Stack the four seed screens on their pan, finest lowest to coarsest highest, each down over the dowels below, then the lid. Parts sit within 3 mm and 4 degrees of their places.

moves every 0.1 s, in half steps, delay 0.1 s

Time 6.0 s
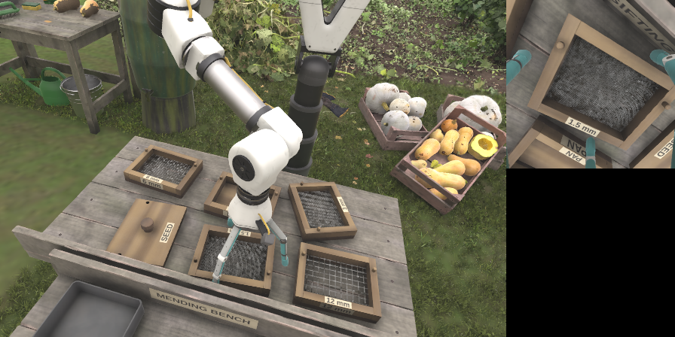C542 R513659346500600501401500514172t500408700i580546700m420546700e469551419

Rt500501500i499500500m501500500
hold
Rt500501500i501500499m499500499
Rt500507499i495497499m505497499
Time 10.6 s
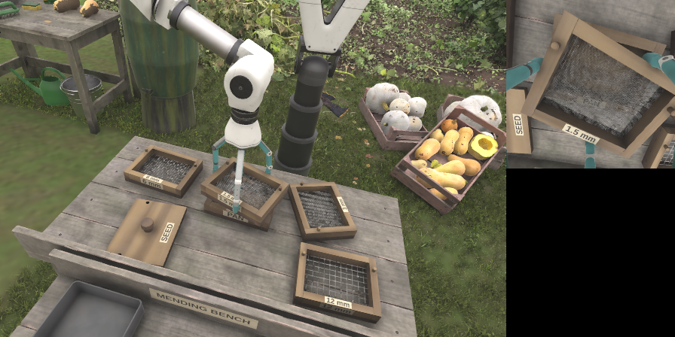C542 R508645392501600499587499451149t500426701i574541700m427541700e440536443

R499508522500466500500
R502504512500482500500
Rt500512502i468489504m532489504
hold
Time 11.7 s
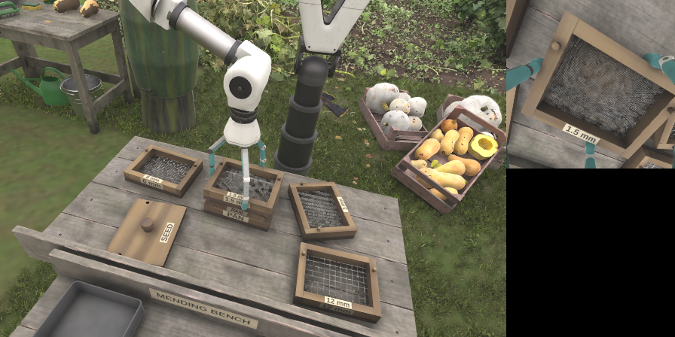C542 R507647395501600500595499470149t500426701i574541700m427542700e439537444

R502510502
R502510502
R500510502i467489504m532490504
R503510504
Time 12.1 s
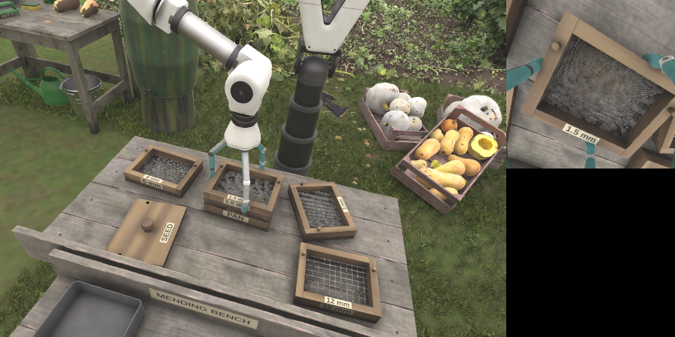C542 R507650395500600500595500470149t500426701i574542700m427542700e440538443

R502508502
R502508502
R502506502t500508501i475492504m524492504
Rt500503501i492497502m508497502
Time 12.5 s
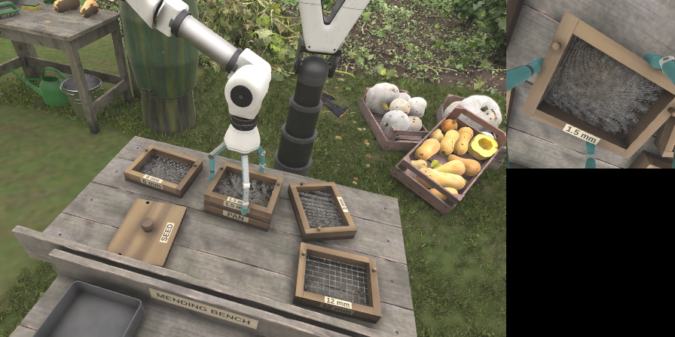C542 R507652395500600500595500470149t500427701i574542700m426542700e440539443

Rt500499500i501500500m499500500
R502496502t500499500i501500500m499501500
Rt500498500i501501500m499501500
Rt500498500i502501500m499501500
Rt500492500i505503500m496503500
Rt500483499i507505500m493504500
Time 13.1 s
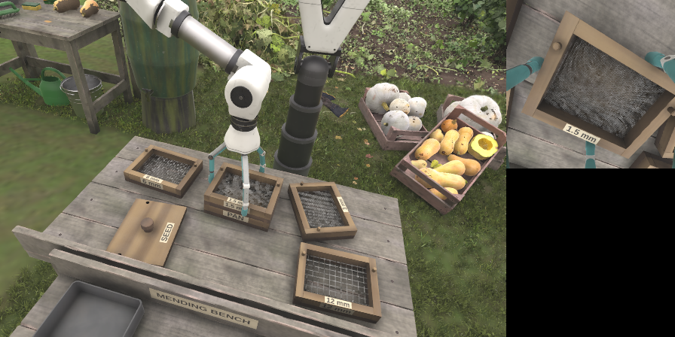C542 R507652395500600500595500470156t500423701i577544700m424544700e440539443

Rt500483499
Rt500489499m497502500
R502496502t500496499
R502482502
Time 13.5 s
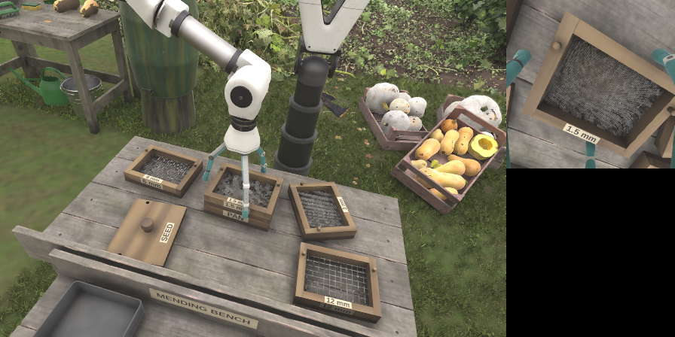C542 R507652395500600500595500470175t500405700i584548700m417548700e440539443

R502464502
R501448504
R503442504500498502500e491470509
R510444500500492500500e498470502
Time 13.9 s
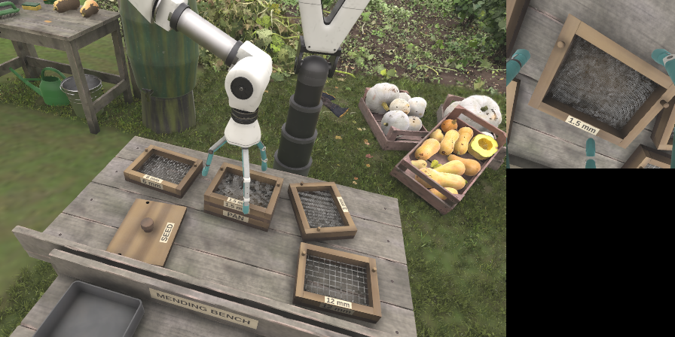C542 R507645395500600500595500470175t500404700i584548700m417548700e439536444

R522448499500482500500
R541456493500462500500
R560462493500442500500
R577468490500424502500
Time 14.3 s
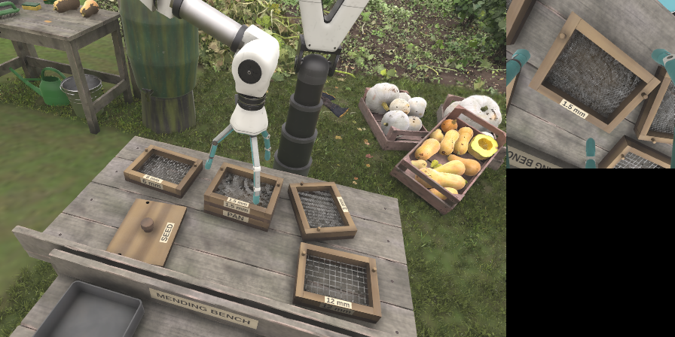C542 R513637394500600500599500490175t500404700i584548700m417548700e441531441

R591470488500414500500
R597476487500408500500
R599482486500406500500
R599488486500404500500
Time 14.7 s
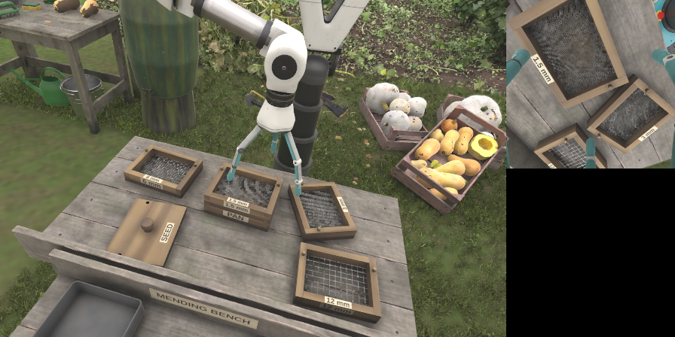C542 R529633392500600500590500543175t500404700i584548700m417548700e452529430

R599494484500404500500
R597502487500404500500
R597508487500406500500e581486447
R597514487500406500500e583490448
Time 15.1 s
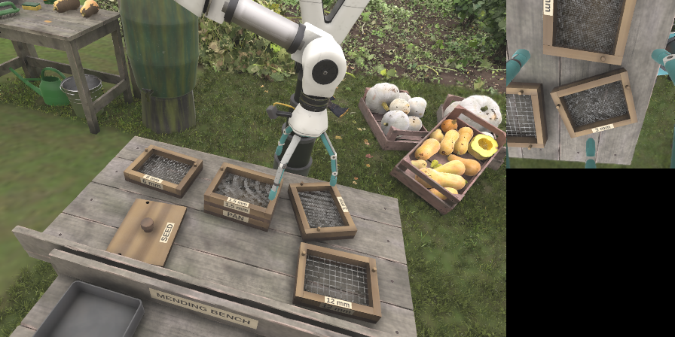C542 R546633389500600500551500586175t500404700i584548700m417548700e466529419

R597522487500406498500e586500452
R587532488500416498500
R573544490500428498500
R552558494500448500500
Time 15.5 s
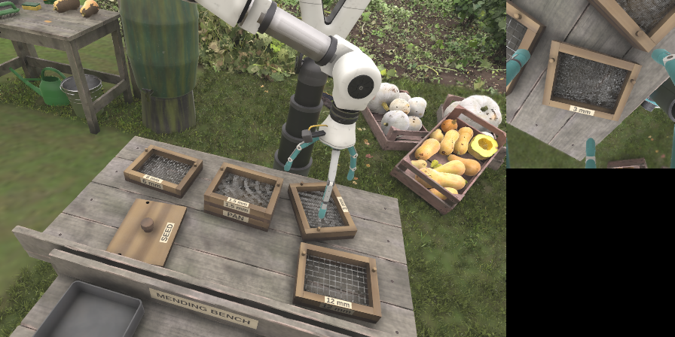C542 R562638386500600501501499600175t500404700i584548700m417548700e481530411

R534568497498466500500
R518552499
R506526501498494498500
hold
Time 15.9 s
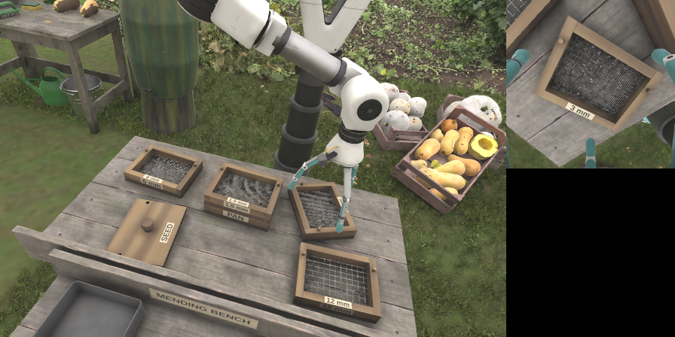C542 R566648385500600500486500599175t500404700i584548700m417548700e487536409

hold
R502498502500500500500
hold
hold
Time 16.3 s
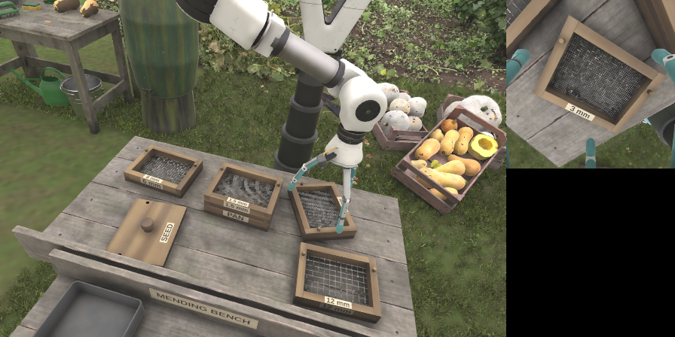C542 R566648385500600500485500599175t500404700i584548700m417548700e486536409

R503516504
R503534504
R503554504
R502558500t500502500i498499500m502499500e514530498
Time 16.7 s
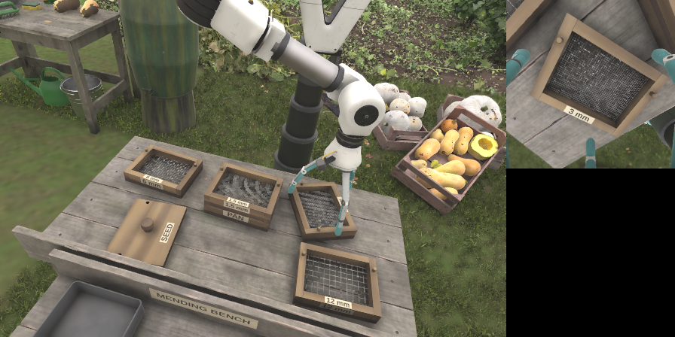C542 R566653385500600500485500599175t500404700i584548700m417548700e487540409

R500550502t500504500i496497500m504498500e514528498
R502536500t500504500m504498500
R501520504t500503501i496498502m504497502
Rt500510503i487493504m513492504
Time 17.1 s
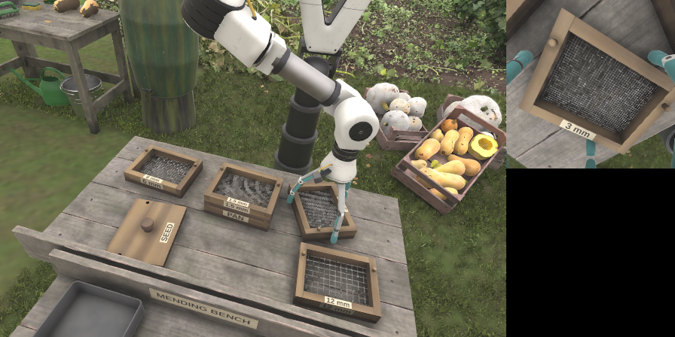C542 R566661385500600500485500599170t500409700i579545700m421546700e489544409

Rt500503501i496498501m504498501
Rt500507501i490494502m510495502
R502498500t500511501i482491503m518491503
R502496500t500517503i474486504m526486504
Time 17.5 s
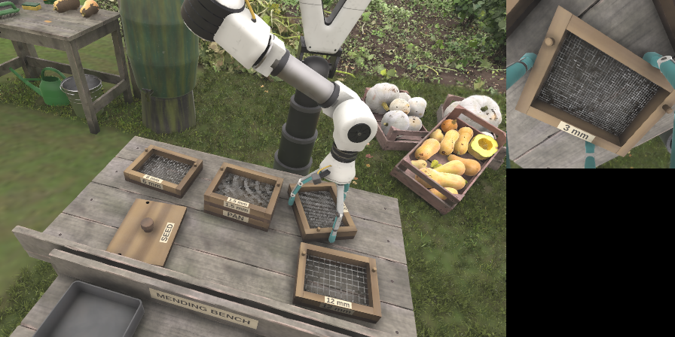C542 R566661385500600500486500599156t500417702i574542701m425542701e489544409

R502486500
R502472502
R502450502i474488504m525488504
R503434504m526489504
